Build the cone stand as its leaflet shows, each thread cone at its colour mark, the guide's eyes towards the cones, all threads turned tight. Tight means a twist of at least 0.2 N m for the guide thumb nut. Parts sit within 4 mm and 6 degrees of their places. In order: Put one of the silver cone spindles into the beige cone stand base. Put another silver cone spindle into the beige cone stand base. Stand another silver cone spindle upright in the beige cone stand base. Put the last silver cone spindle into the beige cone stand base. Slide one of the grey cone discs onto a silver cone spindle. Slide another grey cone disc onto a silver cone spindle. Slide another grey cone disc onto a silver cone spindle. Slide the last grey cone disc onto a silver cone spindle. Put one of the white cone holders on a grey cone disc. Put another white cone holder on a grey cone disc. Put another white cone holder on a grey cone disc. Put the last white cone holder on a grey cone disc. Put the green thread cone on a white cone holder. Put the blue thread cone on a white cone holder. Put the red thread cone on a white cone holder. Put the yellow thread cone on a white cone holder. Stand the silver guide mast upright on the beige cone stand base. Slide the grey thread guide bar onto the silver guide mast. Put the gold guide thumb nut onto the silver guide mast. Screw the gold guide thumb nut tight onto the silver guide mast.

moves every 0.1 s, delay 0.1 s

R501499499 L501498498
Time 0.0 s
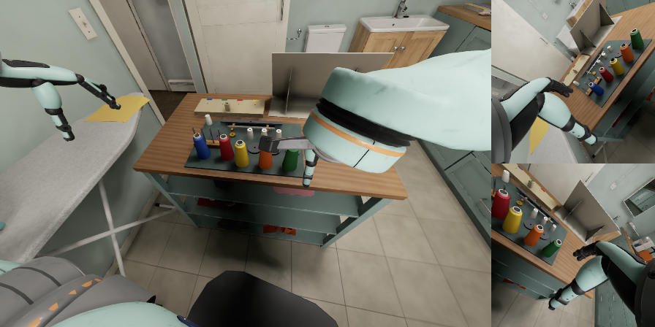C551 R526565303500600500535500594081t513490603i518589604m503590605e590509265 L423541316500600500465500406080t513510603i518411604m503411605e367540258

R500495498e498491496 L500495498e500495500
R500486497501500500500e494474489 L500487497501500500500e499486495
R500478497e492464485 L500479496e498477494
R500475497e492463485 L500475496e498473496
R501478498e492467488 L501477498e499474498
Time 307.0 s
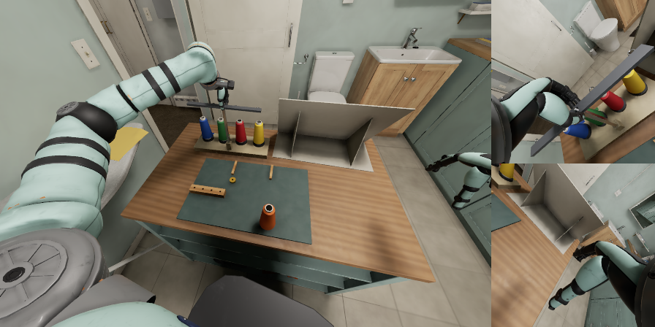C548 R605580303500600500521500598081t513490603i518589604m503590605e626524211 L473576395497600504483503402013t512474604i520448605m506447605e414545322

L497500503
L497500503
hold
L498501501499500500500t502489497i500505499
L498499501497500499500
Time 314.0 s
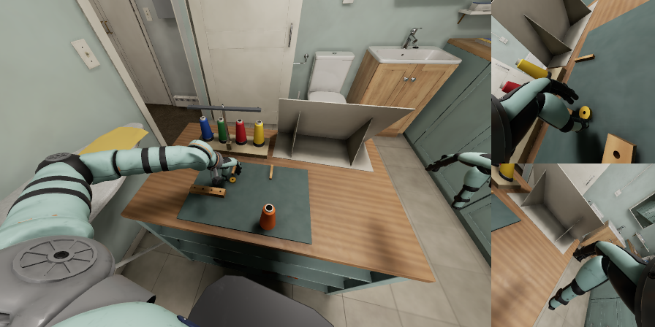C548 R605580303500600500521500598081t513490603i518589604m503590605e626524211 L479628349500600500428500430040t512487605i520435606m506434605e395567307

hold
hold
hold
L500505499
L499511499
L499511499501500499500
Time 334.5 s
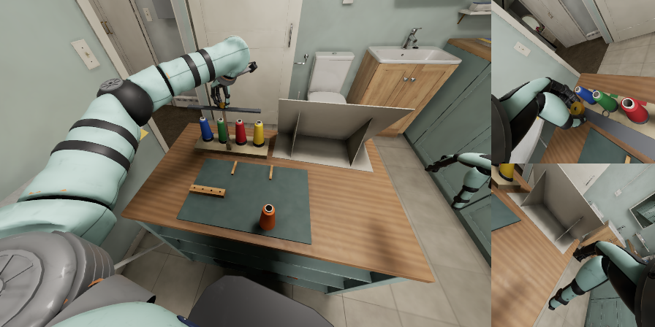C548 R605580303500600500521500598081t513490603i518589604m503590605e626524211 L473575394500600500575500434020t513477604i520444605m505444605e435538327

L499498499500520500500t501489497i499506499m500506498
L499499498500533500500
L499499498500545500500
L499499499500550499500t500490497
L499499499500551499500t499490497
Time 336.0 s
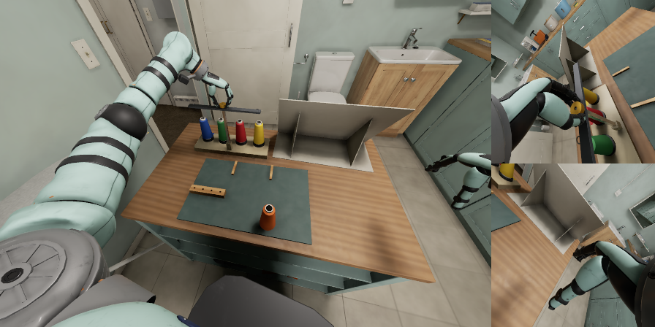C548 R605580303500600500521500598081t513490603i518589604m503590605e626524211 L473575394501600500400501492021t513478604i520445605m505444605e431548327

Lt500502500i500497500m500497500
Lt500504500i500495500m500495500
hold
Li500497500
L500498498500495500500
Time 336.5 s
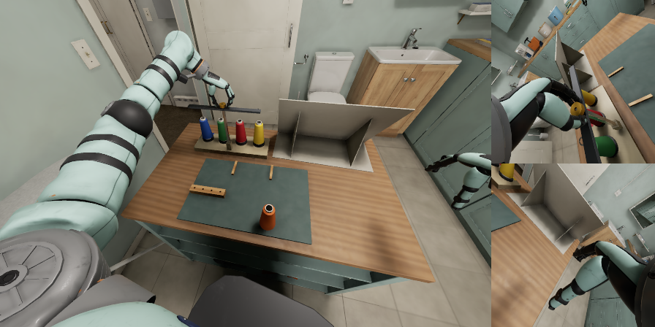C548 R605580303500600500521500598081t513490603i518589604m503590605e626524211 L473575394500600500400500494030t513482604i520439605m505439605e431547327

L499498498500485500500
L498498498500472500500
L498498498500460500500e464501490
L499499498500452500500
L500499498500450499500
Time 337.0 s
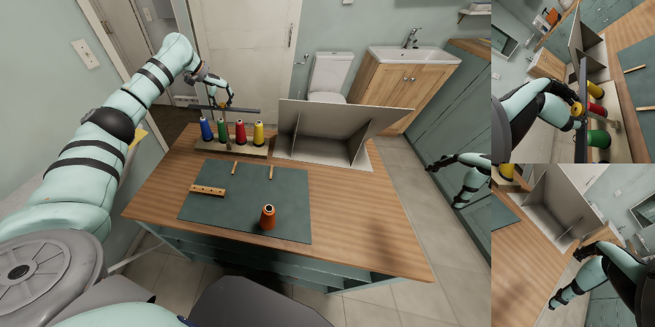C548 R605580303500600500521500598081t513490603i518589604m503590605e627524211 L473575394499600500416499446031t513482604i520438605m505438605e415548322

L501499499500450499500
L501499499500449499500
L500498499501449500500
L500498499501449500500
L500497499500449500500
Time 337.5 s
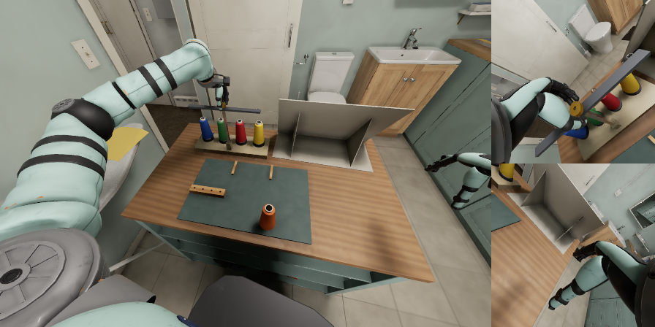C548 R605580303500600500521500598081t513490603i518589604m503590605e626524211 L473576394500600500498500400031t513482604i520438605m505438605e417541323

L500497499500449501500
L500498499500454501500t500495500i500505500m500505500
L500498499500464501500
L499497498500477501500i500505500m500505500
L499498498500490501500t500501500i500501500m500501500
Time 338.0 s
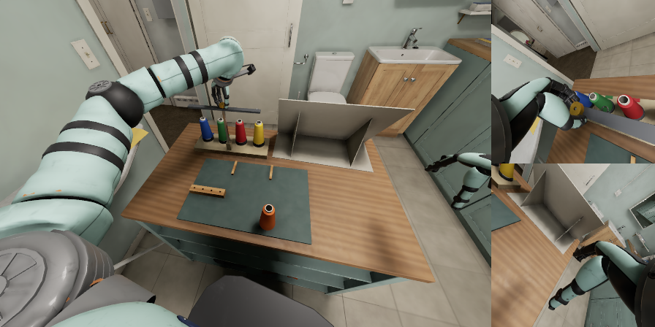C548 R605580303500600500521500598081t513490603i518589604m503590605e626524211 L473575395501600500572500430023t513479604i520443605m505442605e434537327

L499499498500499500500t500496499i500502499m500502499
Lt500491498i499504499m500504498
L499498499500506500500t501488497i499506498m500505498
L499498499500514500500
L499499499500526500500m500505499
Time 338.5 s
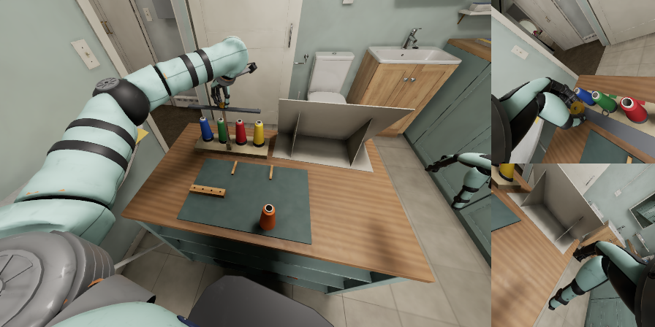C548 R605580303500600500521500598081t513490603i518589604m503590605e626524211 L473575394500600500570500428019t513476604i520444605m505445604e432538327

L499499498499539500500t500491498
L498499498499548500500
L498499499500551499500
L499499499500551499500
L500499499500551499500
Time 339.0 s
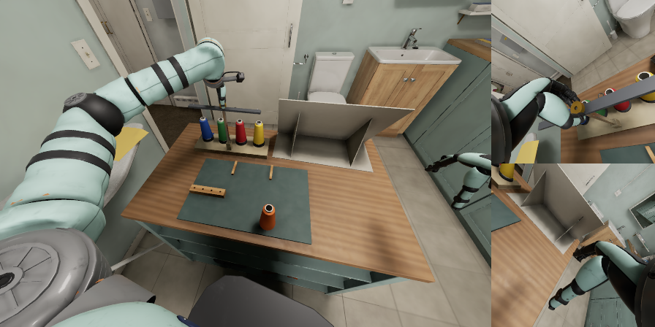C548 R605580303500600500521500598081t513490603i518589604m503590605e627524211 L473575394499600499495499400019t514476604i520444605m505445605e415544322

L500499499500551499500
L499498500500551499500
L499498500500551499500
L500499499500551499500
L500498498500546499500t499495499i500503500m500502500
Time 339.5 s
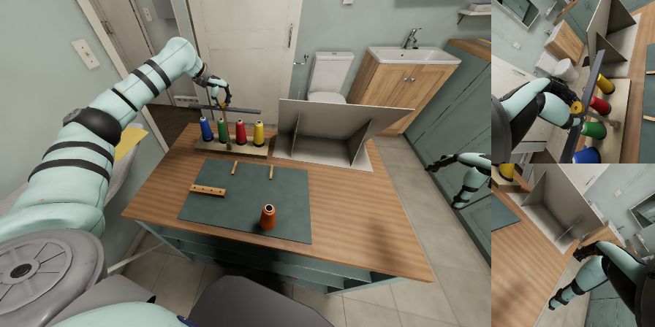C548 R605580303500600500521500598081t513490603i518589604m503590605e627524211 L473575395499600500414499448019t514476604i520444605m505445605e419550324

L500498498500536500500t500499500i500501500m500501500
L501498498500518501500t500501500i500499500m500499500
L501498497500495501500t500502500i500498500m500498500
L499499497500475501500t500502500i500498500m500497500
L497498498500460500500t500502500i500497500m500497500
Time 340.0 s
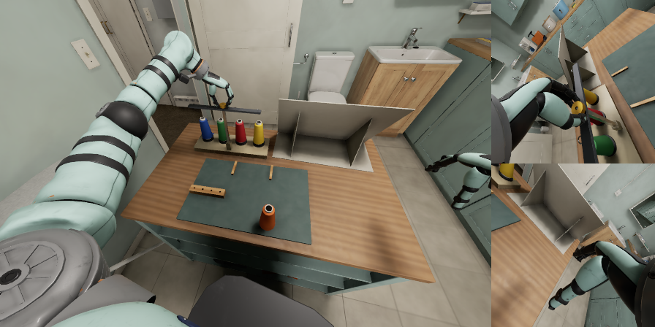C548 R604580303500600500521500598081t513490603i518589604m503590605e626524211 L473575394500600500403499477023t514479604i520443605m505444605e422549325

L498498499501452500500t500503500m500496500e466495487
L500499499501449500500t499503500i500498500m500496500
L501499499500449499500
L501498499500449499500t499502500i500499500
L501498499501449500500i500499500
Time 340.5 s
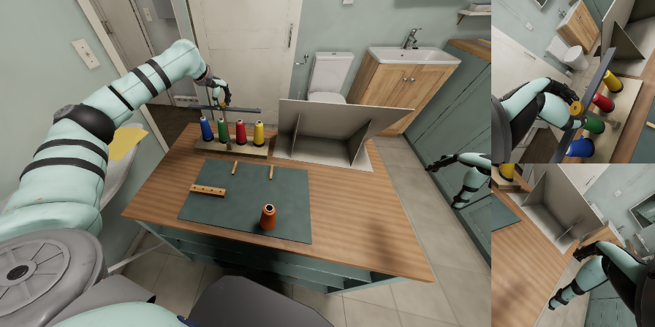C548 R605580303500600500521500598081t513490603i518589604m503590605e626524211 L473575394500600499460499408030t513482604i520440605m505439605e413544321

L500498499501449500500
L500498499500449500500
L500498499500449501500
L500498499500454501500t500495500i500504500m500505500
L500497498500464501500
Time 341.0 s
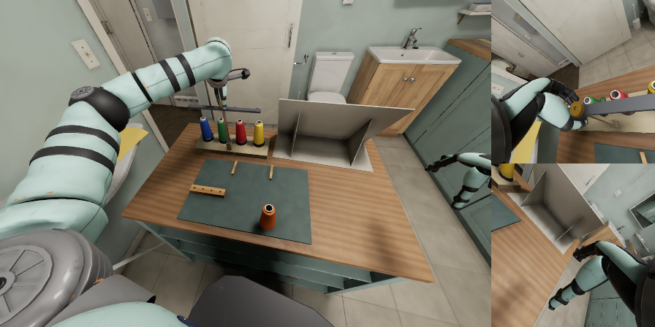C548 R605580303500600500521500598081t513490603i518589604m503590605e626524211 L473575395501600500553499415031t513483604i520439605m505439605e429538326

L500497498500477501500i500504500m500505500
Lt500496500i500504500m500503500
Li500501500
L498499499500501501500t500493498i500502499m500503498
L499499499500506500500t501491498i499503499m500504498
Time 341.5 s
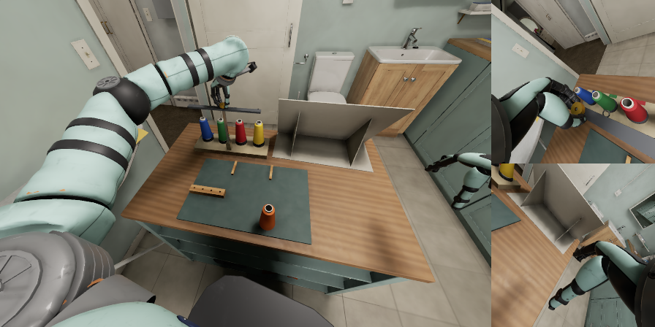C548 R605580303500600500521500598081t513490603i518589604m503590605e626524211 L473575394500600500574500433021t513478604i520444605m505444605e435537327

L499499499500514500500
L499499498500526500500t500492498i499505499m500506499
L499499498500539500500t500492498
L499499498500548499500t499491497i500506499m500506498
L498499499500551499500t499490497e465509489
